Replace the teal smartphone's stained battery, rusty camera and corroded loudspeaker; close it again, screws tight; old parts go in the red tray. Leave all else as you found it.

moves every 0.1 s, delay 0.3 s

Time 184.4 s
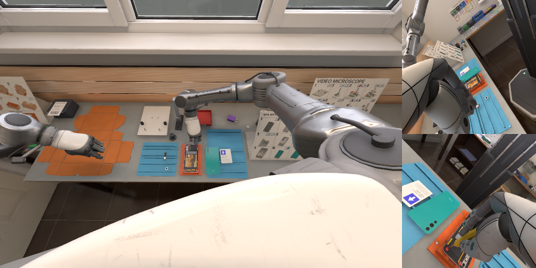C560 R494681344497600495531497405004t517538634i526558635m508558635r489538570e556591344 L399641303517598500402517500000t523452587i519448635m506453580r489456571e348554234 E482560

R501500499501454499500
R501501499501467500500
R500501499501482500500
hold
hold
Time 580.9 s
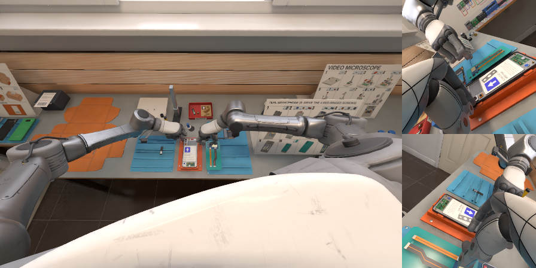C560 R508669330500598481400500500009t517533622i518569624m507547580r489543571e613604310 L474677341530595500405530500000t523452587i518444636m506453580r489456571e389599282 E482560

hold
hold
L501499499i500498501
L503499499
L506499498
L508499498
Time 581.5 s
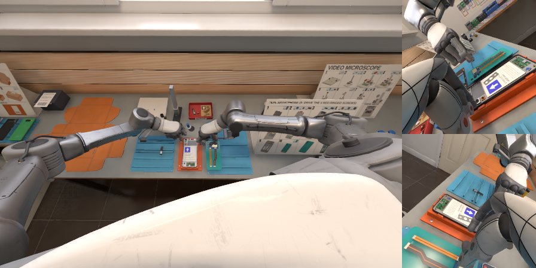C560 R508669330500598481400500500009t517533622i518569624m507547580r489543571e613604310 L474675341530595500405530500000t522453587i519451634m506453580r489456571e388598283 E482560

L509499498
L509500498499500499500
L506501498
L503503498
L502503498
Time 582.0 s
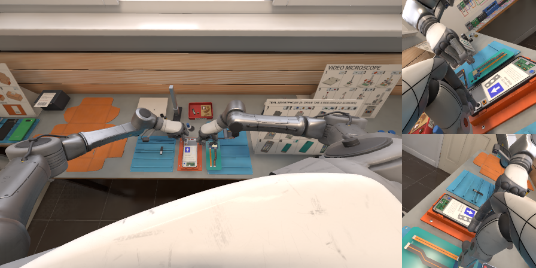C560 R508669330500598481400500500009t517533622i518569624m507547580r489543571e613604310 L478675340530595500405530500000t523452587i519449634m506453580r489456571e390599284 E482560

hold
L500500499
hold
hold
hold
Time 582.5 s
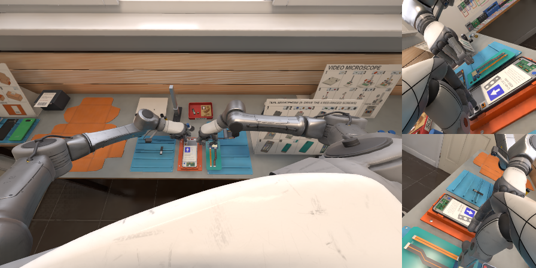C560 R508669330500598481400500500009t517533622i518569624m507547580r489543571e613604310 L479676340531595499405531500000t523452587i519449634m506453580r489456571e391600284 E482560

L499500499
L499503499
L500505499
L500505499
L499504499
L499505498i499499500
L499507499
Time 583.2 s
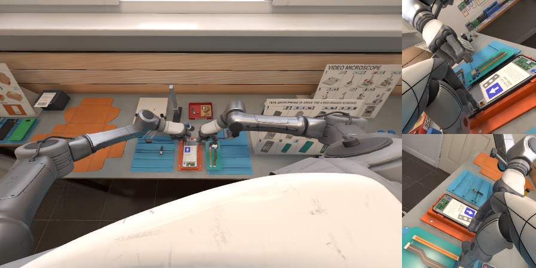C560 R508669330500598481400500500009t517533622i518569624m507547580r489543571e613604310 L479678340531595499405531500000t523452587i519449634m506453580r489456571e392601284 E482560

L499507499
L499507499i499497501
hold
hold
L499505498
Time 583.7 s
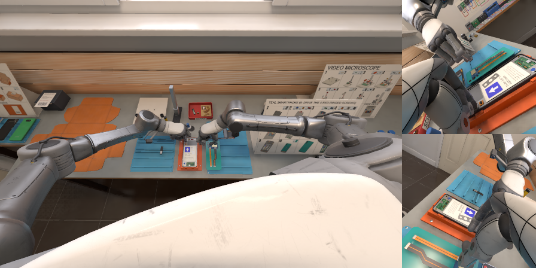C560 R508669331500598481400500500009t517533622i518569624m507547580r489543571e613604311 L479678341531595499405531500000t523452587i519450634m506453580r489456571e393602284 E482560

L499503497i499497501
L497500494
R499499499 L494496489
R494498498500498500500 L490494481
R487498498500496500500 L487492475501500500500i500501500
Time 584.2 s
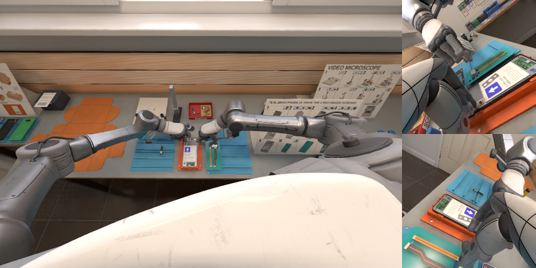C560 R508669330500598481400500500009t517533622i518569624m507547580r489543571e613604310 L479678340531595499405531500000t523452587i518447635m506453580r489456571e391601283 E482560

R477499498500494501500 L484493471i500502499
R469500497500491501500 L483494469
R466503498500490501500 L483495469i500501500
R467506498500491502500 L484495470
R477510498500494501500 L485496472i500501500
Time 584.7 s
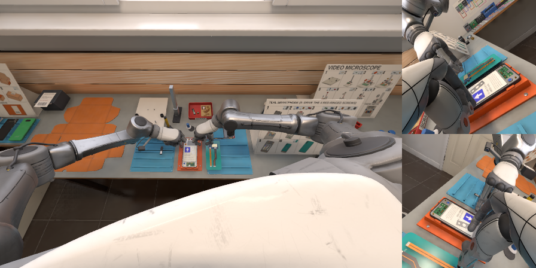C560 R501669330500598481400499493009t517533622i518569624m507547580r489543571e609605314 L473675329531595501405531500000t523452587i519448634m506453580r489456571e382598277 E482560

R487511498500496501500 L488496476
R495510499 L492496482
R499507499 L495497488
hold
hold
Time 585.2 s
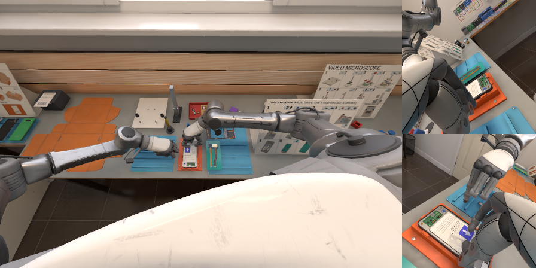C560 R489674329501598480402497481009t517533622i518569624m507547580r489543571e595610320 L466673314531595501405531500000t523452587i519449634m506453580r489456571e371595265 E482560

L500500500500500501500
hold
L501499499
R501500499t500501500i500498500
R501501499i500499500
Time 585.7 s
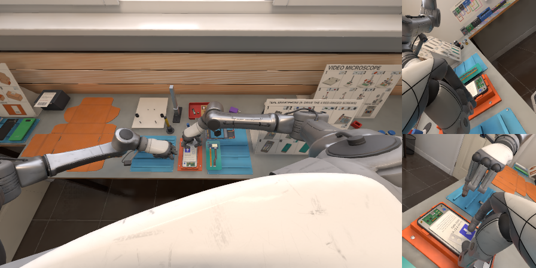C560 R489675329500598480402497481009t517533622i518569624m507547580r489543571e595611319 L465673313530595500405530500000t523452587i519449634m506453580r489456571e370594265 E482560

R501503499t500507498i501493497m500500499r500500499
R500505499t500501500i500499500m499500500r501500500
R500507498500501500500t500502500i500498500r501500500
R501507498t500509498i501491497m500500498r500500498
R501506499t500501500i500499500m500500501r499500500
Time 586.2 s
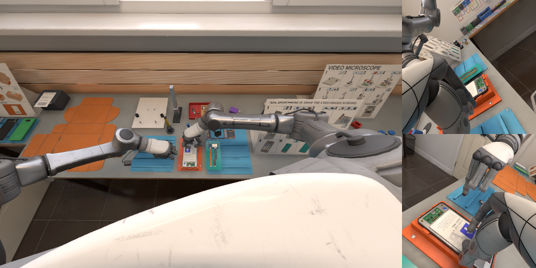C560 R489677329500598480402497481003t517537621i519565622m507547579r489543571e595611319 L465672313530595500405530500000t523452587i519449634m506453580r489456571e370594265 E482560

R500503499t500498501i500502501m500500501
R500502499
hold
hold
hold
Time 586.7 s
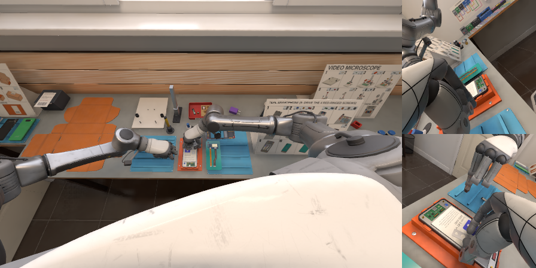C560 R490680329500598480402497482003t517537622i519565623m507547580r489543571e594612318 L465672313530595500405530500000t523452587i519449634m506453580r489456571e370594265 E482560

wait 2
R500500499
R500501499
R500501499
R501501500
hold
R500501499t500499501
R500501499
Ri499500501
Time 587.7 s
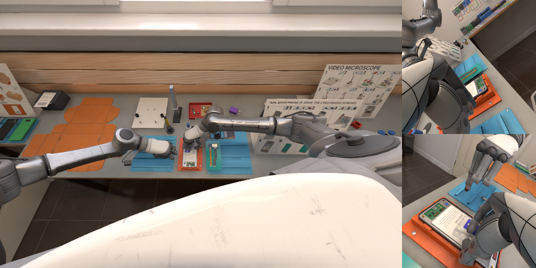C560 R490680329500598480402497482003t517537622i519565623m507547580r489543571e594612318 L465672313530595500405530500000t523452587i519449634m506453580r489456571e370594265 E482560

hold
Rt500502501i500498501
Rt501504500i501495500
R501500499
Rt501505500i500495500
Rt500502499i500498499
R501501499t501505498i501495497m500500497r500500498
Rt501506497i501494496r500500497
Rt501507498m500500496r500500497
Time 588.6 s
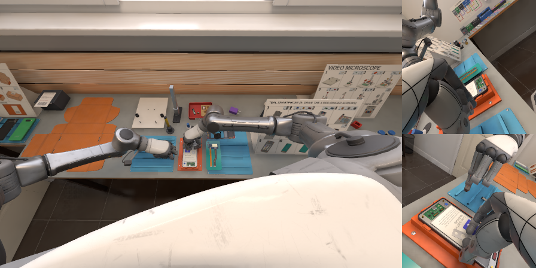C560 R489680329500598480402496482000t518538623i519563625m507547580r489543571e594612318 L465673313530595500405530500000t523452587i519449634m506453580r489456571e370594265 E482560

Rt501507498m500500497r500500497
Rt501507498m500500497r500500497
Rt501506498m500500497r500500497
Rm500500497r500501497
hold
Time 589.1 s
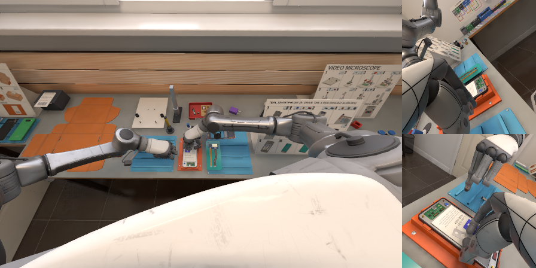C560 R490680329500598480402497482000t518538622i519563624m507547575r489543567e594612318 L465672313530595500405530500000t523452587i519449634m506453580r489456571e370594265 E482560

Rm500500497r500501497
hold
Rt500506498m500501497r500501498
hold
R500499499
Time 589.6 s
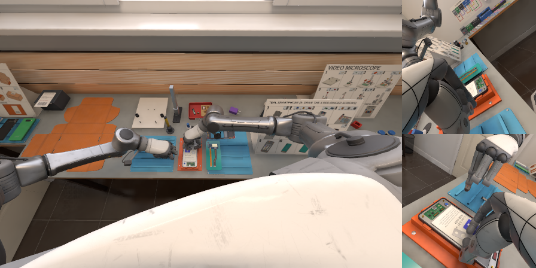C560 R490680329500598480402497482000t518538622i519563624m507547571r489545562e594612318 L465672313530595500405530500000t523452587i519449634m506453580r489456571e370594265 E482560

Rt500506498m500501499r500501499
R501498499
R501496499
R500494499
R500492499
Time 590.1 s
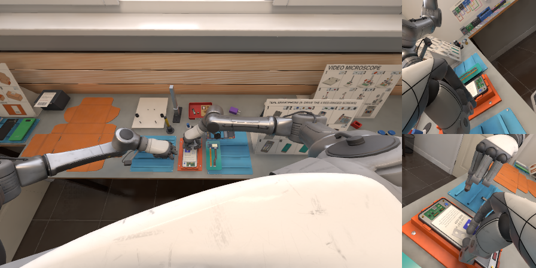C560 R490680329500598480402497482001t518538622i519563624m507549568r489546560e594612318 L465672313530595500405530500000t523452587i519449634m506453580r489456571e370594265 E482560

R500492499
R500492499
R500493500
R500495500
R500497499
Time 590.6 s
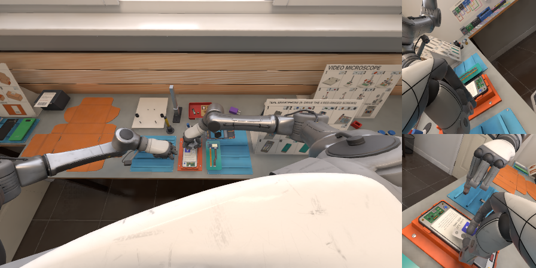C560 R490677329500598480402497482001t518538622i519563624m507549568r489546560e595611319 L465672313530595500405530500000t523452587i519449634m506453580r489456571e370594265 E482560

hold
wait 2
R500499500
R499500501500501500500
R497500504500503500500
R495501506500504500500t500507498
